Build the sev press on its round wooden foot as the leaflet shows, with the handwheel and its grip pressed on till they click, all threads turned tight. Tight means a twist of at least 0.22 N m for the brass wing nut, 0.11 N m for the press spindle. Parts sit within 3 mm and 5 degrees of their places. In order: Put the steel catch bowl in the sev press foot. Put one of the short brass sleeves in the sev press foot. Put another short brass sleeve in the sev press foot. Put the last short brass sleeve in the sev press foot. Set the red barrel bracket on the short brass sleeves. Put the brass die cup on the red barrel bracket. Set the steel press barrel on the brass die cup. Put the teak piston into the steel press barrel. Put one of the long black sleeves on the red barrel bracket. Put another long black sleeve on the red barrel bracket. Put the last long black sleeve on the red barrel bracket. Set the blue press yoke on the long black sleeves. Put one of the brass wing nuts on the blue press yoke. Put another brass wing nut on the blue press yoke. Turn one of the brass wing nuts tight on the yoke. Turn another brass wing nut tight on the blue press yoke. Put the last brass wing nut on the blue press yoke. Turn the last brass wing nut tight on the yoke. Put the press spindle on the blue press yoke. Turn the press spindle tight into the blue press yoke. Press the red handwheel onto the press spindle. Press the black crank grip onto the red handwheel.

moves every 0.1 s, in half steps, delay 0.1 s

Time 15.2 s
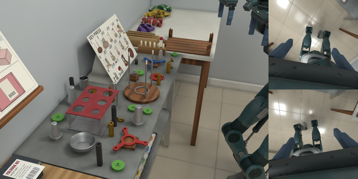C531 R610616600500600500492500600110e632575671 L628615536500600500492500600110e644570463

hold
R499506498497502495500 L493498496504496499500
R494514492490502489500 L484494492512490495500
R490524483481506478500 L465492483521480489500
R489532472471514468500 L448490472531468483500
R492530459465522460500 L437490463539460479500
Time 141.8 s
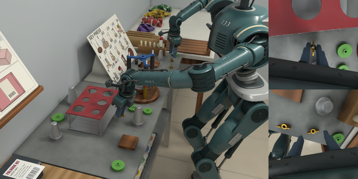C531 R562698673501600500476500597056e621616711 L485698518479597515559500581016e559625473

L500420500
L501404504500502500500
L510398515500506500500e503454495
L521402528501508498500e502450499
L535414549501512498500
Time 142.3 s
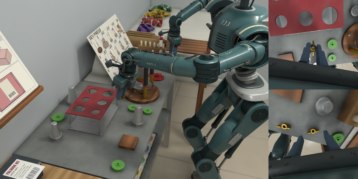C531 R562697673501600500476500597056e621615711 L486673520480597516561500579016e560615470

L545430564500516500500
L551440572500520500500
L555444574500520500500
L555446574500520500500
L555444574501520498500e490468522
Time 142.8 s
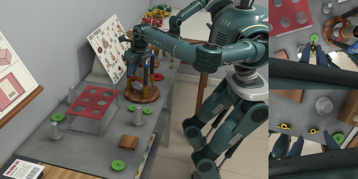C531 R562698673501600500476500597056e621615711 L500655538482597518573501568016e560606472

L553446574501520498500e489464526
L551450572502520501500e488468528
L544466559502516501500
L532484544500512500500
L518504525
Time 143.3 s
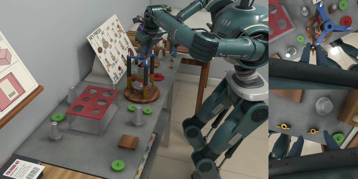C531 R562698673501600500476500597056e621615711 L513643556486597521584500555016e557598478

L508520510501502498500
L501518502
hold
hold
hold
L498508499
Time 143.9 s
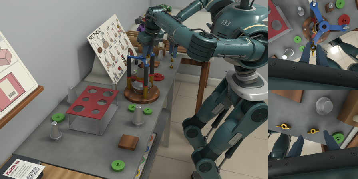C531 R562698673501600500476500597056e621615711 L515645558487597522585500553016e556599480

L498516499
L500518500
L500518500
L500520500
L501520498
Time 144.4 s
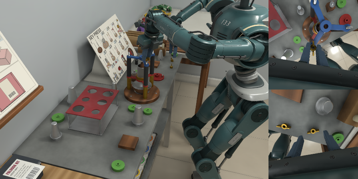C531 R562698673501600500476500597056e621615711 L515649558487597522585500553016e556601479

L500518500
L500514500
hold
hold
R500512500 L498502499500500500536
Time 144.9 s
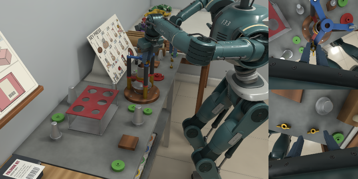C531 R562698673501600500476500597056e621615711 L515652558487597522585500553016e556603479

R500524500
R500534500
R500536500 L500500500
R498528499
R500520500 L500500500498500499500
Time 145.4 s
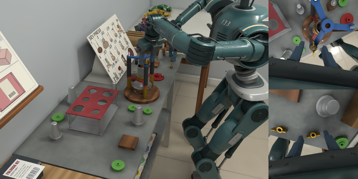C531 R562705673501600500476500597056e617616711 L515653558487597522585500553052e555603479

R500510500 L501498498493500496500
R500502500500500500478 L501496498486500492500
R500500500 L502494501481502487500
L502494499477500486500
L502496499479500486500
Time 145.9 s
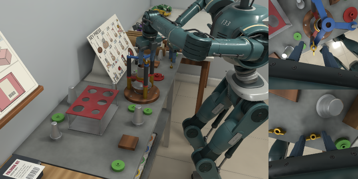C531 R562707673501600501476500597043e616616711 L515652558494599510585500553052e553601484

L502496501484500490500e488484536
R500500500500500500492 L510494509491500496500
L516492519496500499500
L510494534500502500500
L501498542500504500500
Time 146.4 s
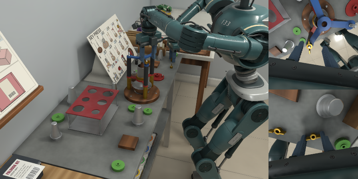C531 R562707673501600501476500597039e616616711 L517650561500600500585500553052e550597493

L517500536500504500500
L540500521500504500500
L548500498500506500500e509490482
L544500476500506500500
L528500458501504498500
